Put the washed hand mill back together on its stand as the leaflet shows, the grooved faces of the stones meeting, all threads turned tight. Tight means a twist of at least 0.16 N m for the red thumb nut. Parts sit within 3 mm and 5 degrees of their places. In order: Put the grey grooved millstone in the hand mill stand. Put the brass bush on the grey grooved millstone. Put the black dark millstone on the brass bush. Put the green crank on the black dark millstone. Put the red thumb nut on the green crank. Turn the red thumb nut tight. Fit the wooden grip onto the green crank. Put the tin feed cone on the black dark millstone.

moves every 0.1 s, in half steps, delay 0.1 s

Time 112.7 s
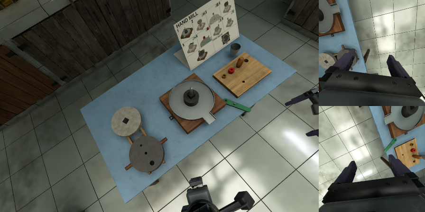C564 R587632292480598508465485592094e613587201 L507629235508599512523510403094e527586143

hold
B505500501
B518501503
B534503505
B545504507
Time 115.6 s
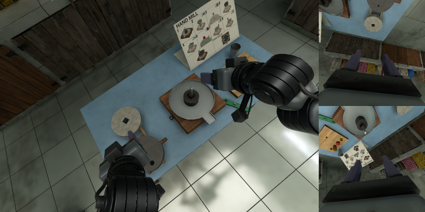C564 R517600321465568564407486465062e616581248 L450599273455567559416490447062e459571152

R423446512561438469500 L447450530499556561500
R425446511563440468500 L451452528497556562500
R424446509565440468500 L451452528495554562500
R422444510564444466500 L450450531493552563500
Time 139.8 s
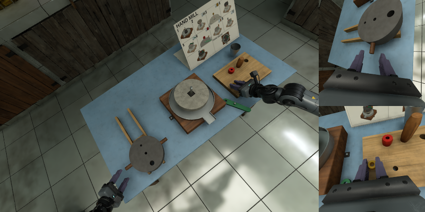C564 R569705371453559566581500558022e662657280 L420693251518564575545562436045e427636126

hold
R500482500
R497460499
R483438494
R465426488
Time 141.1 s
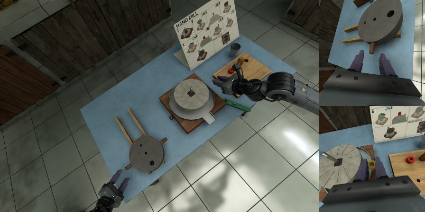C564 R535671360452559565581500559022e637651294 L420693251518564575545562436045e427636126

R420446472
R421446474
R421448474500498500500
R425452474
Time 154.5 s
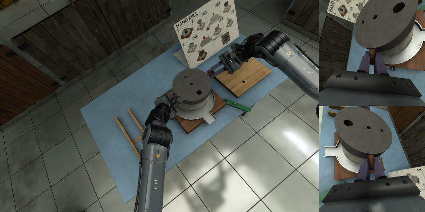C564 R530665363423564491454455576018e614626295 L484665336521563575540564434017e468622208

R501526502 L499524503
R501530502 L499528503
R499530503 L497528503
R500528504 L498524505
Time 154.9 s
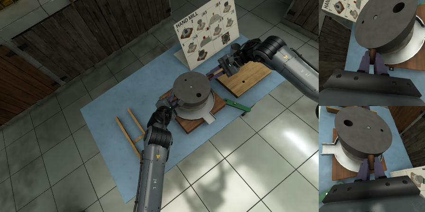C564 R530672363423564491454455576018e616630296 L484672336521563575540564434017e466625208

R500520504 L498518505
R501510504 L498508505
hold
hold
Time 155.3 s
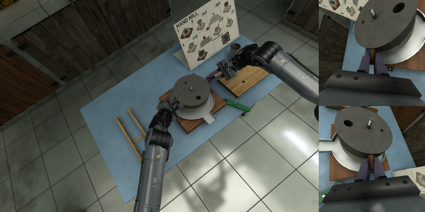C564 R530677363423563491454455576018e617632296 L484677336521563575540564435017e465627208

L500498504500498500532
hold
hold
hold
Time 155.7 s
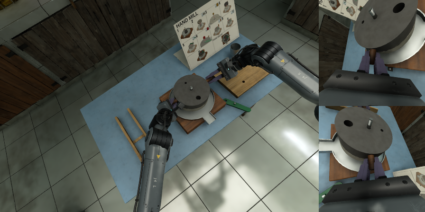C564 R530677363423564491453454576018e617632296 L484676337521563575540565435030e466627208

L500508500499500498500
hold
L500504500
hold
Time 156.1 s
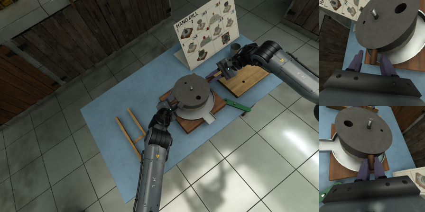C564 R530677364423564491453454576018e617632296 L484676337521563575540564435049e465627208

L500494496
L497480486
R505498496501508502500 L492466469495496493500
R510500487500518500500 L488458449486490482500
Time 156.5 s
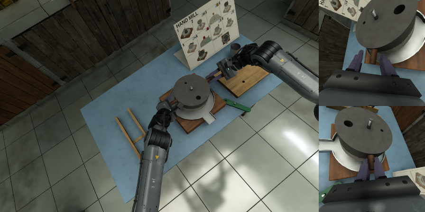C564 R530677363423564491453454576018e619633296 L484674335521563575541564435049e462624205

R513498478500528500500 L487470434478486472500
R514498471501534502500 L485494431472482462500
R513498467499536503500 L486520432468478457500
R511496468498536501500 L487534436465478456500
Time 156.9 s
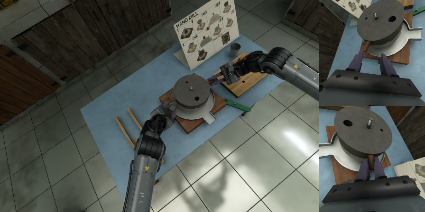C564 R533677358423564509472454584018e638637292 L480670321528569566562540432049e454622197

R508496467498536501500 L489542440468480459500
R504496466501536502500 L489544440472482464500
R502496467501536502500 L489540446478486472500
R499496466499536503500 L491530461
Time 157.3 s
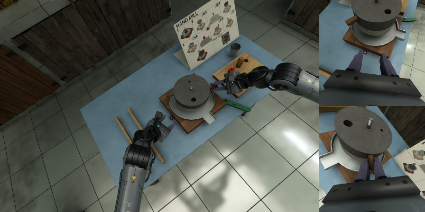C564 R535677351429564531497454589018e647640289 L478678307540573556578505438049e446628191

R497498467499536503500 L494516479497498497500
R494498468500536500500 L497506493
R492496469500536500500
R490498470498536501500
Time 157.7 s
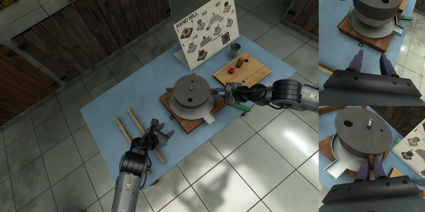C564 R534676343441563550522454586018e646638289 L477682303541573554580500439049e443630188

R486500471498536501500
R484500472500538500500
R482498471500538500500
R481498473500536500500e412448512
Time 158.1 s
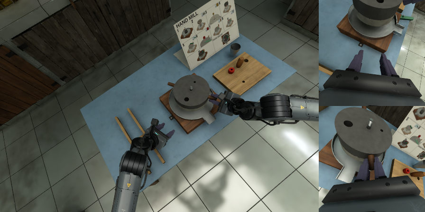C564 R531676336457563564546454576018e632633293 L477682303541573554579500439049e443630189

R477500475500536500500e401430501
R475498476500536500500e390422488
R477498479500534500500e392428479
R478500483500530500500e405436471
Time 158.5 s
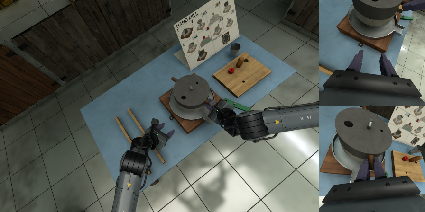C564 R526676330476563574565454560018e609617291 L477682303541573554579500439049e443630189

R485500489500520500500e433452473
R494498496500508500500e470476484
Re496494495
hold
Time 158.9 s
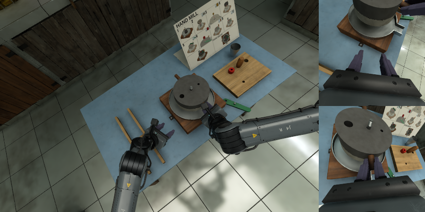C564 R524676328486563576573454551018e601611288 L477682303541573554579501439049e443630189

hold
hold
L500500500
L499502498
L499502498
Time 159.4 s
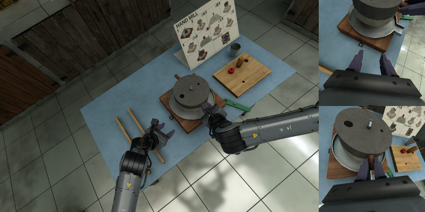C564 R524676328486563576573454552018e601611288 L477682303541573554579501439049e443630188

L499502498
hold
hold
R499498503500500500532
R499504503
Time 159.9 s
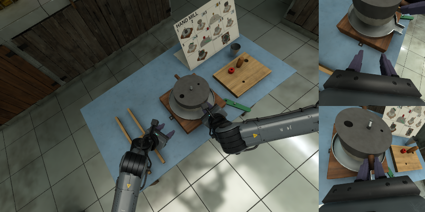C564 R524676328486563576572454552018e601611288 L477682302541573554579500439049e443630188

hold
hold
hold
hold
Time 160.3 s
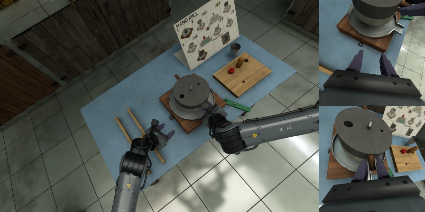C564 R524677328486563576573454551042e601611288 L477682303541573554579501439049e443630188

hold
hold
hold
hold
R500494500 L500494500
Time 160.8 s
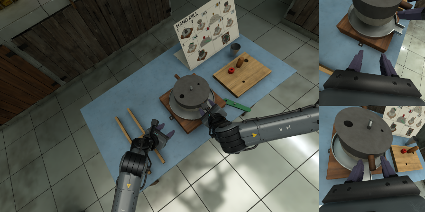C564 R524677328486563576573454552050e601611288 L477682302541573554579501439049e443630188

R500488500e499486498 L500488500e502484499
R501480502e497474499 L500478500e500474500
R500472500e498468501 L500470500e500468500
R500464500e498464501 L500466500e500464500
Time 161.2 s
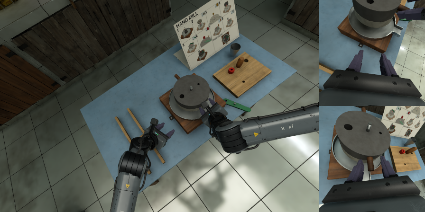C564 R524671328486563576573454552050e601606288 L477677302541573554579501439049e443625188

R500458500e500460500 L500460500e500458500
R500450500e502456499 L500452500e502454499
R500448500e501456497 L500446500e503454501
R500454500e499458498 L500452500e503458501
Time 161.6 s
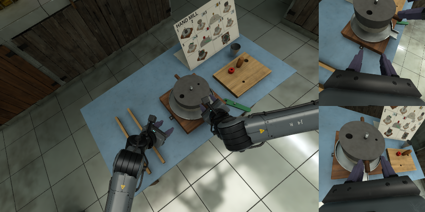C564 R524661328486563576573454552050e601597288 L477666302541573554579501439049e443615188

R500460500e500460500 L500460500e500460500
R500462500e498460501 L500462500e500460500
R500460500e498460501 L500460500e500460500
R500458500e500458500 L500458500e500458500
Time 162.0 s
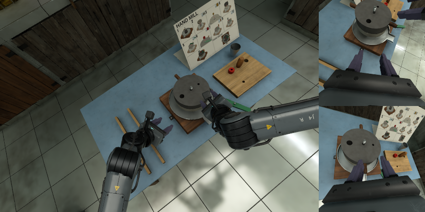C564 R524653328486563576573454552050e601588288 L477658302541573554579501439049e443606188

R500456500e500458500 L500456500e500458500
R500460500e500458500 L500458500e500458500
R500458500e500458500 L500460500e500458500
R500458500e500458500 L500460500e500458500
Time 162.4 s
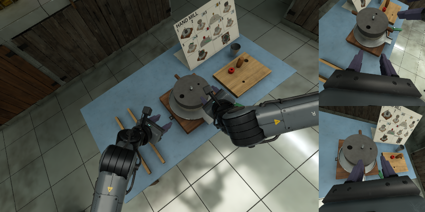C564 R524644328486563576573454552050e601578288 L477649302541573554579501439049e443597188

R500458500e500458500 L500458500e500458500
R500460500e498460501 L500460500e500460500
R500458500e500458500 L500458500e500458500
R500456500e500456500 L500456500e500456500
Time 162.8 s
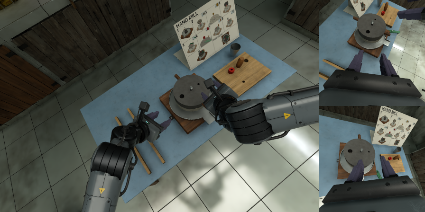C564 R524634328486563576573454552050e601569288 L477640302541573554579501439049e443588188

R500456500e500456500 L500454500e500456500
R500456500e500456500 L500456500e500456500
R500458500e500456500 L500458500e500456500
R500458500e500458500 L500458500e500458500
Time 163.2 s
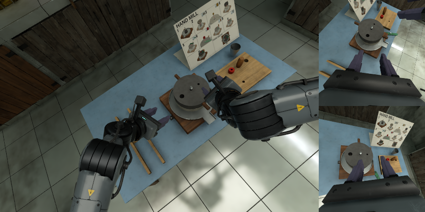C564 R524625328486563576573454552050e601559288 L477630302541573554579501439049e443578188

R500458500e500460500 L500458500e500460500
R500460500e500460500 L500460500e500460500
R500460500e500458500 L500460500e500458500
R500460500e498458501 L500458500e500458500
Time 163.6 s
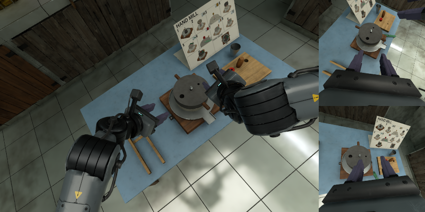C564 R524616328486563576573454552050e601550288 L477621302541573554579501439049e443569188

R500458500e498458501 L500458500e500458500
R500458500e500458500 L500458500e500458500
R500458500e500458500 L500458500e500458500
R500462500e498458501 L500462500e500460500
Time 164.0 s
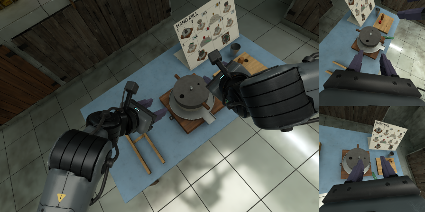C564 R524606328486563576573454552050e601541288 L477612302541573554579501439049e443560188

R500468500e496460501 L500468500e498462501
R500476500e498470501 L500478500e498472501
R500484500e500484500 L500486500e500484500
L502494499e500494500
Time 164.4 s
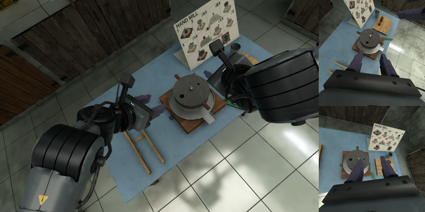C564 R524601328486563576573454552050e600535288 L477606302541573554579501439049e443553188

hold
L500498500
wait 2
B499498502
B497492508
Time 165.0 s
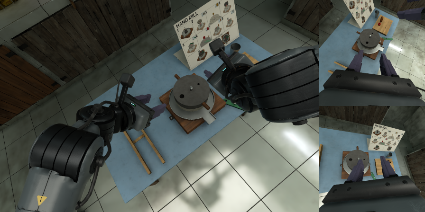C564 R523601328486563576573454552050e601534288 L477606302541573554579501439049e443553188

B495482518
B493470528
B490460538
B488451546
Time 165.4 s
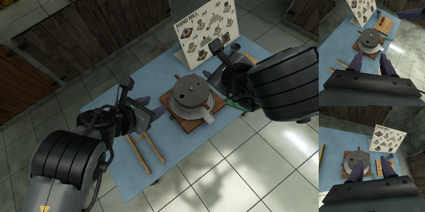C564 R522601329481563575569455556050e602534295 L477606300537573557583501445049e453553183

B487445553
B487440558
B487437560
B486436561
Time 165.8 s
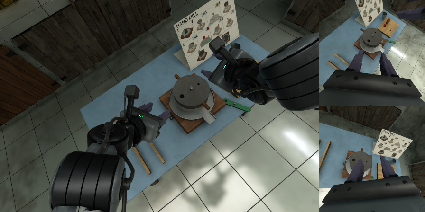C564 R519601330469563571559454567050e604534311 L480606295527573562591501459049e476553175

B486438560
B487441558
B488446553
B489452546
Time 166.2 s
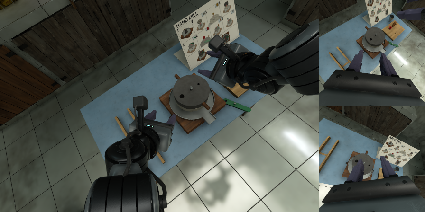C564 R516601332457563564546454576050e602534327 L484606289516573566597501476049e501553171

B490461537
B490472528
B492484518
B495494508
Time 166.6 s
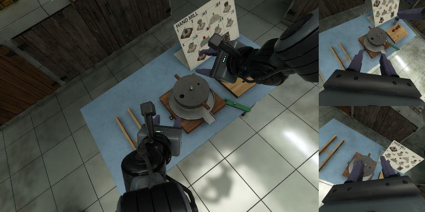C564 R515601332450563559537454581050e601534335 L487606287509573567599501487049e514553170

hold
hold
hold
hold
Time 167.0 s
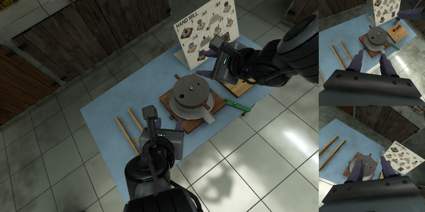C564 R514601331450563559537454581050e601534335 L487606286508573567599501487049e515553170

hold
hold
R507518501495500504536e510502509
R514540503487502512500e522512523
